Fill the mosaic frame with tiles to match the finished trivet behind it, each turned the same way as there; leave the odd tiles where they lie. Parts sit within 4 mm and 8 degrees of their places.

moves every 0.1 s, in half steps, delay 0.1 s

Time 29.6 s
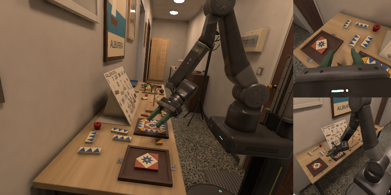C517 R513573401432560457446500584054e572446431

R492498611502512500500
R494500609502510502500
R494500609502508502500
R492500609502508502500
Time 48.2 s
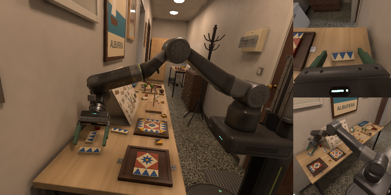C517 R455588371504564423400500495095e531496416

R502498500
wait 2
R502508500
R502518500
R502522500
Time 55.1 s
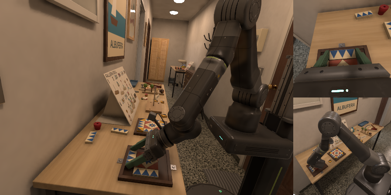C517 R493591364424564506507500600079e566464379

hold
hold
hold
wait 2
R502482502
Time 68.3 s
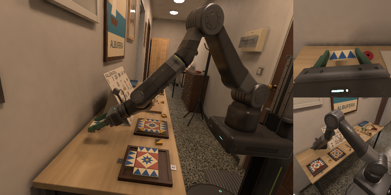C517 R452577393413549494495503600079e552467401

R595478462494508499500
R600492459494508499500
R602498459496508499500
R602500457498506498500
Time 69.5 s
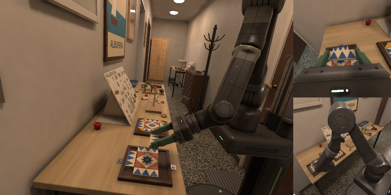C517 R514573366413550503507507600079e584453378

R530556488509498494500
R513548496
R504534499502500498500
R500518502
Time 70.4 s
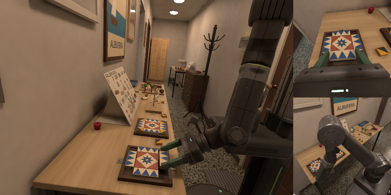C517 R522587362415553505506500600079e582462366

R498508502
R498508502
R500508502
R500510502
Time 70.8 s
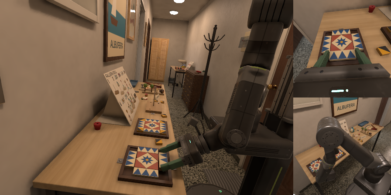C517 R521589362415553505506500600079e581465364

R500508502
R502504502500500500510
R502500502
hold
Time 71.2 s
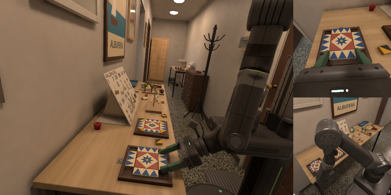C517 R521591362415553505506500600079e581466363

hold
hold
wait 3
R500480502
R501462504498502502460
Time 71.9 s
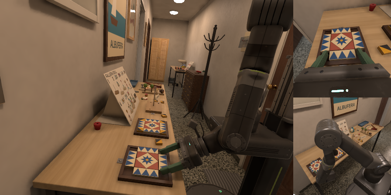C517 R521591362415553505506500600089e581466363

R503454516497512505460
R503454526493522505460
R500466535493530505468
R501480538494536503500
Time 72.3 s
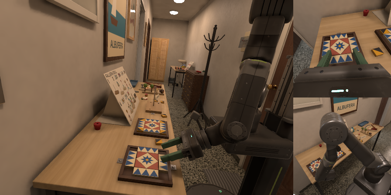C517 R522582365415551511515503599055e584459369

R501490538494538501500
R501494538496538499500
R501498538496536499500
R501500538496536499500
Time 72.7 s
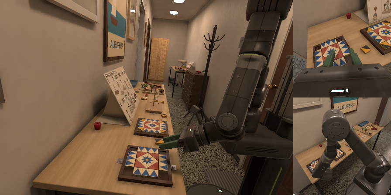C517 R522580373420551532541507591045e583458372

R501500536495538497500
R500498535495536497500
R502498534493536497500
R502500534493536495500
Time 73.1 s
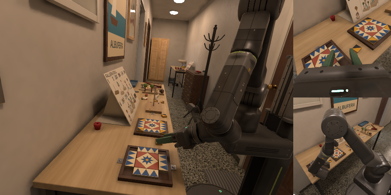C517 R522580380432554550564509576045e579458375

R502500534493536495500
R502500534493536495500
R502500532493536493500
R501500530493536493500
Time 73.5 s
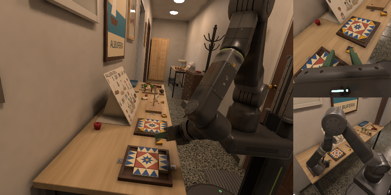C517 R522580387450559564583510555045e574458379

R501502530492536491500
R501504530492534491500
R503506530492534491500
R503510528492532491500
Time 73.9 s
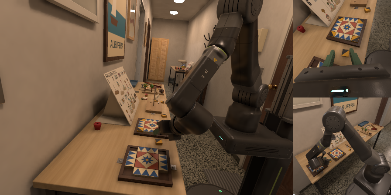C517 R522580393472565571595507531045e568459385

R502514522494526491500
R503518518497520492500
R502520512497512494500
R501522508499506496500
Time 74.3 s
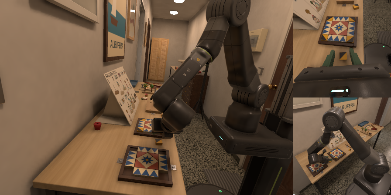C517 R523584398491569572599502511045e562462389

R503514504
R502504502
hold
hold
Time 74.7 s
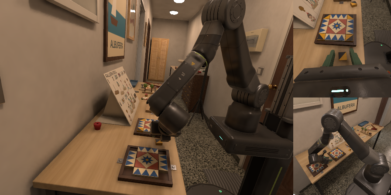C517 R523587399494569572600500508045e560464389

R500508502
R500518502
R500522502
R502518502
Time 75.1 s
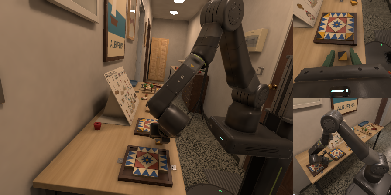C517 R522590399494569572600500508045e558467388

R502512502
R502508502
hold
hold
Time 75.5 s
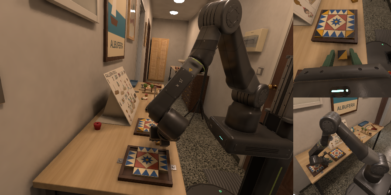C517 R523592399494569572600500508045e557468387

R500498502500500500460
R500498502500500500460
R502500502500500500460
hold
R502498502498500500463
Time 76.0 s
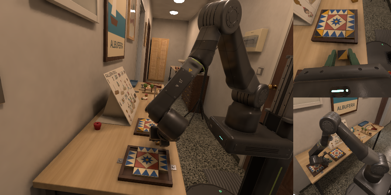C517 R523593399494569572600500508029e557468387

hold
hold
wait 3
R502480502
R502460502498498502500
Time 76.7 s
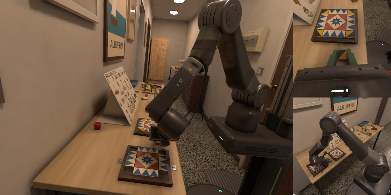C517 R523592399494570571600500508029e557468388

R502444498495490507500
R501436492491482508500
R502444487491472506500
R501462484492466503500
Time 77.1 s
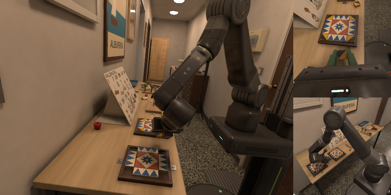C517 R522582398486572568599504516029e565458391

R499476482494464503500
R499484482496462501500
R499492482496462499500
R501494482496462499500
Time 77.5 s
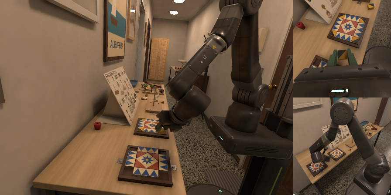C517 R522576393466575557589507544029e576450393

R500496480498462498500
R500498480498462498500
R500500480498462498500
R500498480498462498500
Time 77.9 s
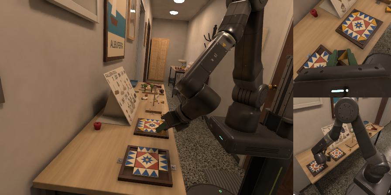C517 R521575388452576544573507568029e580447395

R500498480500464498500
R500498480500464498500
R500498478498462498500
R500498480498462498500
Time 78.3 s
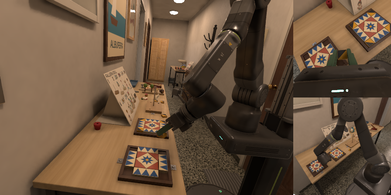C517 R521575384444577531555506583029e583445396

R500500478500462498500
R500500478500462498500
R502498477498462498500
R502498477498462500500
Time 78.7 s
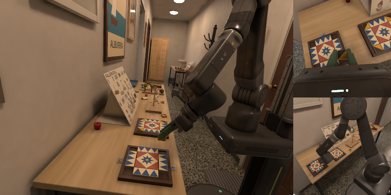C517 R521576379439578513529506596029e585443398

R502498477500462500500
R500498478500464500500
R500498478500464502500
R502498475498462502500
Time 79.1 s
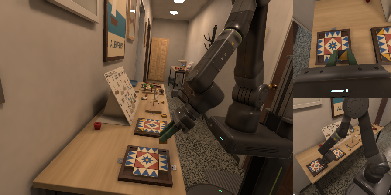C517 R521575374438578496501506600029e585442400

R504498475498462502500
R504498477500462502500
R502498477500462502500
R502498475498462502500
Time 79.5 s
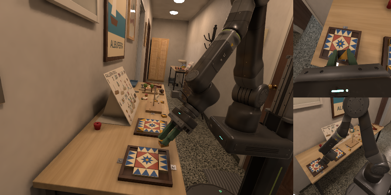C517 R521575368441578478472506596029e585442401

R502498475498462502500
R504498475499464504500
R504498477499464504500
R502498477497462505500
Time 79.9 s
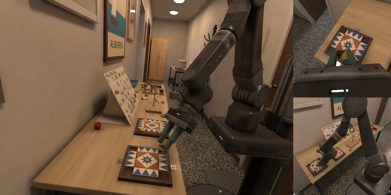C517 R521575362448577462447505584029e583443402

R504498477497462505500
R504498477499462504500
R504498477499462506500
R504498477497464507500
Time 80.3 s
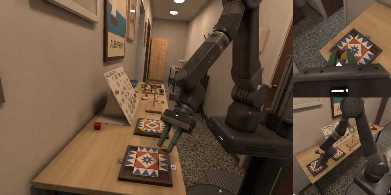C517 R521575357458574448425504566029e579444403

R504498479497464507500
R504498479497462505500
R504502479497462505500
R504506479497464507500
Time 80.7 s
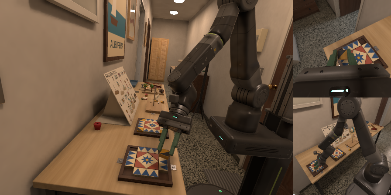C517 R522575352471572437409501542029e575447403

R504512479497466505500
R505518483496466503500
R501528486498472500500
R502538489500478498500
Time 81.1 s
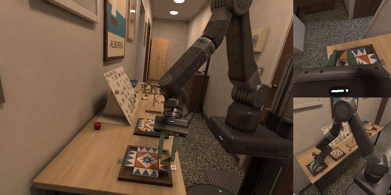C517 R522579347489570429401499514029e567454400

R503538493
R502530500
R502514502500500500500
hold
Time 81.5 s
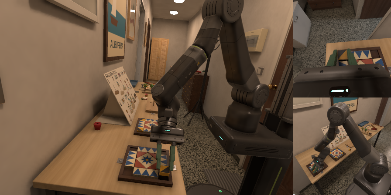C517 R522586346495570429400500507029e562458398

R502498502
hold
hold
R502502502
R502506502
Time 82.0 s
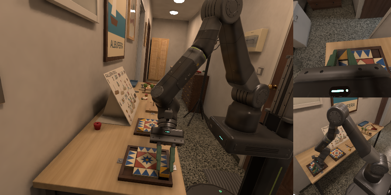C517 R522587346495570429400500507029e561459398

R501508504
R501508504
R501506504
R502506502500500500510
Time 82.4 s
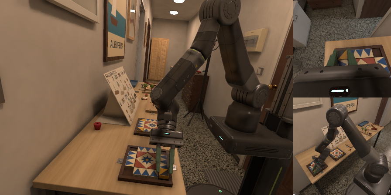C517 R522589346495570429400500507029e560460398

hold
hold
hold
hold
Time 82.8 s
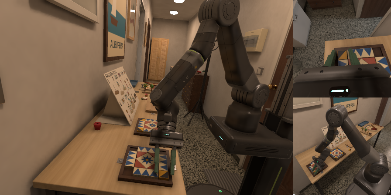C517 R522590346495570429400500507039e559461398

hold
R502480502498500502500
R503460506
R510440523497502505500
R518432541497506505500
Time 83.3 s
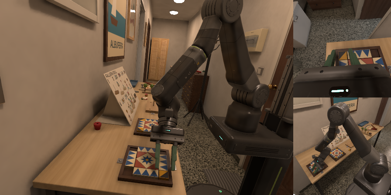C517 R523584347494569428400499507039e562458399

R525442569498514500500
R526460589501520496500
R525478601503522493500
R525492605502524489500
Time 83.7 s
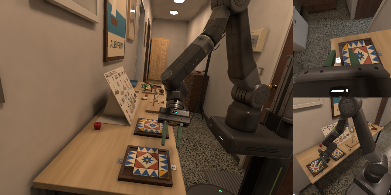C517 R528573362486569429402499518039e572447409

R524498607502528487500
R522500608502530489500
R520500608500532490500
R518502611500534490500
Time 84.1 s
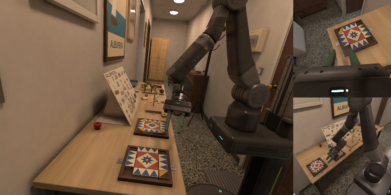C517 R533573385477571433408507539039e577442422

R516502611501534492500
R514502609501536492500
R510500610499536494500
R508500610499536494500
